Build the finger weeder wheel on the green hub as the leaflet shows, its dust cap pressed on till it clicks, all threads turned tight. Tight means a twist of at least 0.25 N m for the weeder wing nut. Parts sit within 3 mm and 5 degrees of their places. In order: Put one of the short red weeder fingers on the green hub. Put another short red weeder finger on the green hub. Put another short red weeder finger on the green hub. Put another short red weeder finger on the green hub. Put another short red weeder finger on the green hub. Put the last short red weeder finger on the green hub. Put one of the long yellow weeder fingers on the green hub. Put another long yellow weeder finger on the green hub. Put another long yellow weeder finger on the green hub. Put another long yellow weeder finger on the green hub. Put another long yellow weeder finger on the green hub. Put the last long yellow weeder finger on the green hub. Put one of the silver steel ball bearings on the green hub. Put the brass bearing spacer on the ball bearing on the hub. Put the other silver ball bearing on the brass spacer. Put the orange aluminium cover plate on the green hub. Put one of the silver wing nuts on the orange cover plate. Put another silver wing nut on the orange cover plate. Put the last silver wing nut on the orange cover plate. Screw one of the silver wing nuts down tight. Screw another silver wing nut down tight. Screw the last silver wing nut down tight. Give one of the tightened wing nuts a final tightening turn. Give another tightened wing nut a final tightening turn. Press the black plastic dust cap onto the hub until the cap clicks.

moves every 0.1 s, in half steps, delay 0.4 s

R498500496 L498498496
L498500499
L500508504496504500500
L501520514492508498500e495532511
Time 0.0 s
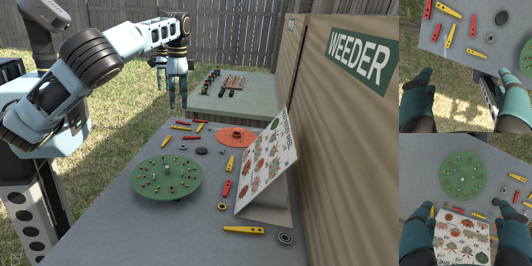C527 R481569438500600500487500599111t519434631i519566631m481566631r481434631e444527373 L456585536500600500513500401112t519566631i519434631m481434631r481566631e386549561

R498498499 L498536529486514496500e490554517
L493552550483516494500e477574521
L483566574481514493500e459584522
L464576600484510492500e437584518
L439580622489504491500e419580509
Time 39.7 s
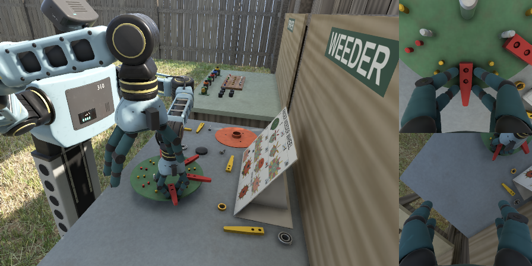C527 R474569344500600500581500559111t519434631i519566631m481566631r481434631e400534351 L479640407500600500596500529027t519523630i519480631m481480631r481521631e482575483

L498440503
L498448503
L498468503
hold
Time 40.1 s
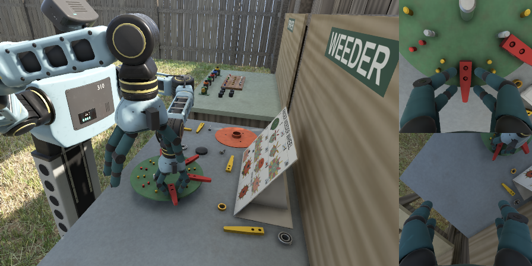C527 R474569344500600500581500559111t519434631i519566631m481566631r481434631e400534351 L479636407500600500596500529030t519523631i519477631m481477631r481523631e482574483

hold
hold
B500501499
B500506493
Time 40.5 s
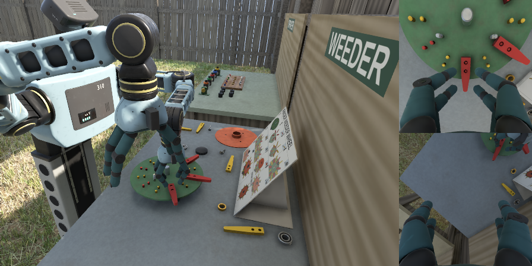C527 R474569344500600500581500559111t519434631i519566631m481566631r481434631e400534351 L479628407500600500596500529031t519524631i519477631m481477631r481523631e482570484

B501516480
B502528465
B504538452
B505547442
B506553433
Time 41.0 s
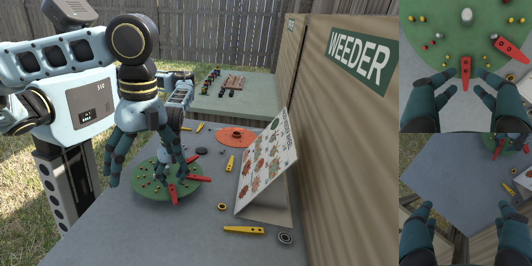C527 R473569344500600500581500559111t519434631i519566631m481566631r481434631e400534352 L478628407500600500596500528031t519524631i519477631m481477631r481523631e483570484

B506557428
B507559426
B507558427
B506554431
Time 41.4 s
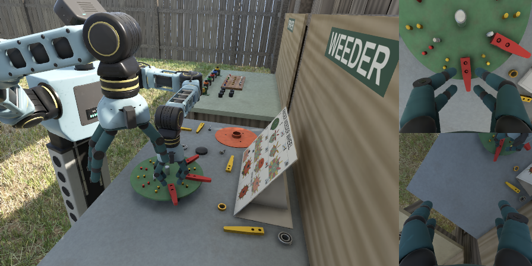C527 R465569346500600500588500547111t519434631i519566631m481566631r481434631e393534363 L478628408500600500599500515031t519524631i519477631m481477631r481523631e493570483

B505549439
B504541449
B503531460
B502520474
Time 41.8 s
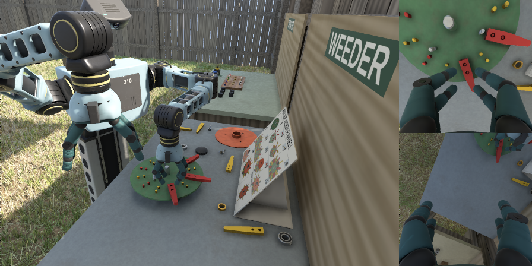C527 R451569351500600500596500527111t519434631i519566631m481566631r481434631e385534383 L477628409500600500600500493031t519524631i519477631m481477631r481523631e508570479

B500509488
hold
hold
hold
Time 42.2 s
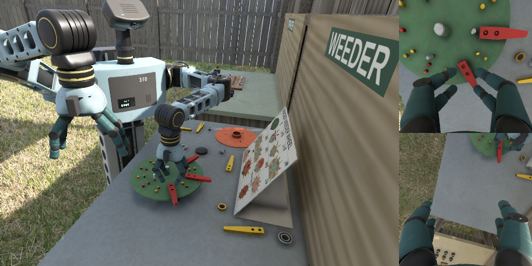C527 R443569357500600500599500512111t519434631i519566631m481566631r481434631e381534399 L478628409500600500597500478031t519524631i519477631m481477631r481523631e518570474

hold
hold
hold
hold
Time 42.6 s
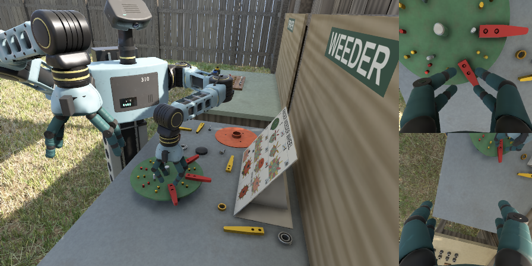C527 R440569357500600500600500510111t519434631i519566631m481566631r481434631e381534401 L477628409500600500597500476031t519524631i519477631m481477631r481523631e519570473

hold
R482498496500504500500 L501474506t500489500i500510500m500511500r500490500
R462498486500510500500 L509452512500496500500t500487500i500511500m500512500r500488500
R435498472500518500500 L533452539500486500500t500491500i500509500m500509500r500491500
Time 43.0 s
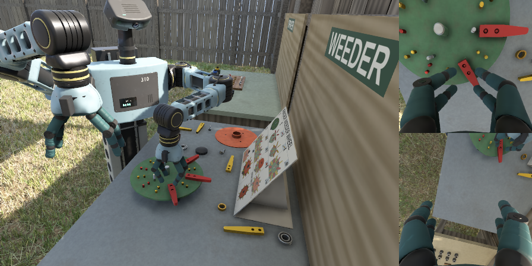C527 R441569357500600500600500510111t519434631i519566631m481566631r481434631e381534401 L477628409500600500597500476031t519524631i519477631m481477631r481523631e519570473

R416498465500524500500 L557470568500476500500t500496498i500506498m500506498r500494498
R419498467500522500500 L577492592500470500500t500498500i500503500m500503500r500497500
R437498476499518502500 L585506602500466500500t500495498i500504498m500505498r500495498
R465498488 L589514604502464501500t500492498i500509497m500510497r500490497
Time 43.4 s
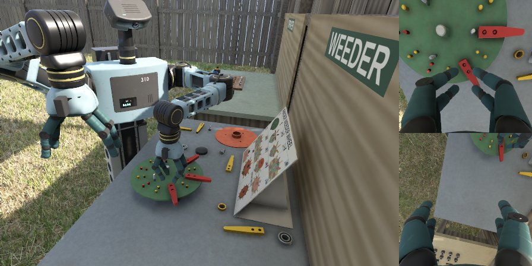C527 R437569355500600500600500506111t519434631i519566631m481566631r481434631e377535401 L478623410500600500597500477014t519514632i519484631m481485631r481515631e522567475

R484500495 L589516604503464499500t500500501i500501501m500500501r500500501
L587516603503464499500t500499500i500502500m500503500r500498500
L586516604503464499500t500504501i500497502m500496502r500504502
L586516604502464501500
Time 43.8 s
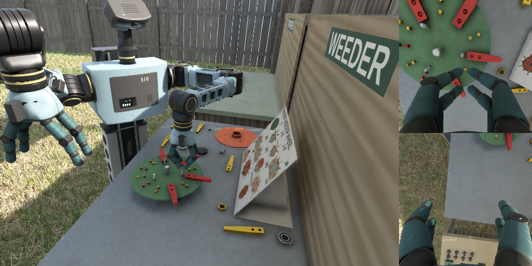C527 R424569349500600501600500494111t519434631i519566631m481566631r481434631e371536400 L489621423500600499600500492007t519511631i519488630m481489630r481511630e533567487

L586516604502464501500
L585516602503464499500t500501501
L585516602503464499500
L585516602503464499500
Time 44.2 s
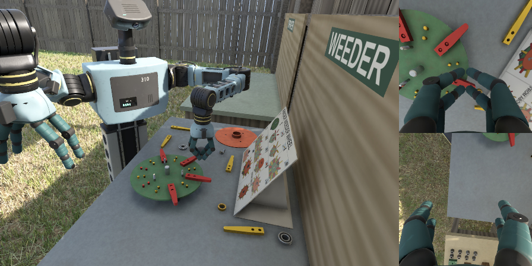C527 R422569348500600500600500492111t519434631i519566631m481566631r481434631e370536400 L505624441500600499599500515001t519509630i519491630m481492630r481508630e543568508

L586516604503464499500
L586516604503464499500
L586516604503464499500
L585516602501464498500
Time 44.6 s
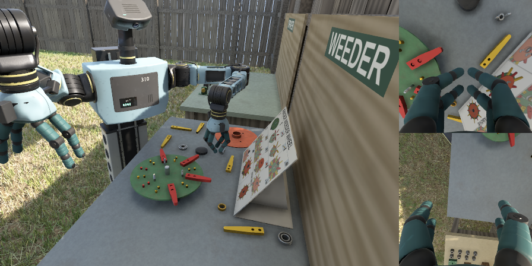C527 R422569349500600500600500492111t519434631i519566631m481566631r481434631e371536400 L520627459500600499593500536005t519511631i519490631m481489631r481511631e546570532

L585516602501464498500
L585516602501464498500
L584516603503464499500e452504567
Re504498500 L584514603503464499500e456506557
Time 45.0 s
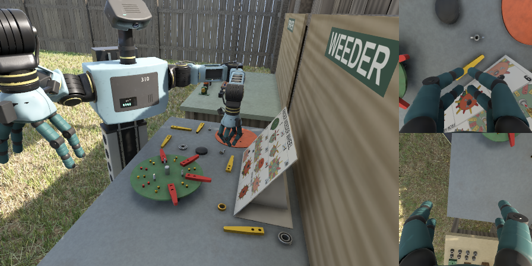C527 R422569349500600500600500492111t519434631i519566631m481566631r481434631e371536400 L536630477499600500583501556005t519511631i519490631m481489631r481511631e541572554

L585514602501466498500e460506546
L585514602501466498500e465502537
L585516602501464498500e472502527
L585514602501464498500e479504520
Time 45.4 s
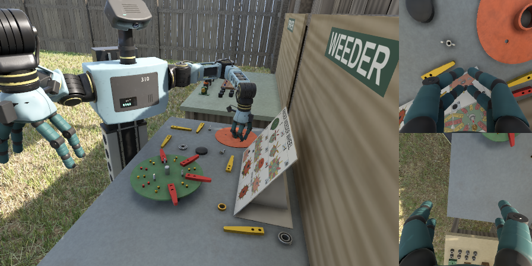C527 R422569349500600500600500492111t519434631i519566631m481566631r481434631e371536400 L551633495500600499569501573005t519511631i519490631m481489631r481511631e532572569

L585514602501464498500
L585516602501464498500
L584516601501464498500
L584514601501466498500
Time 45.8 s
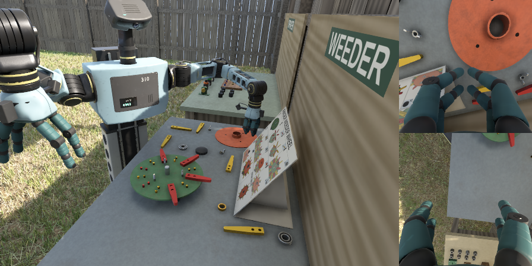C527 R423569349500600500600500492111t519434631i519566631m481566631r481434631e371536401 L569636515499600499549501587005t519511631i519490631m481489631r481511631e524573578

L586514600504468498500
L591518593502472497500
L594522584502478497500
L586522567501486498500
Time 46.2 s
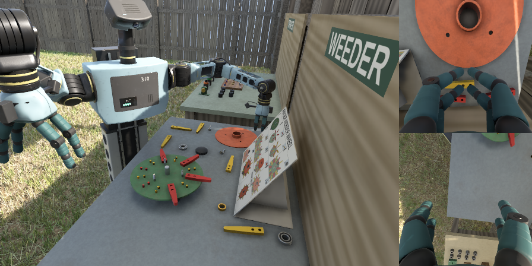C527 R423569349500600500600501492111t519434631i519566631m481566631r481434631e371536401 L584639533499600499528501596005t519511631i519490631m481489631r481511631e523572578

L570520547
L543512526
L519504512
L503498502502500497500
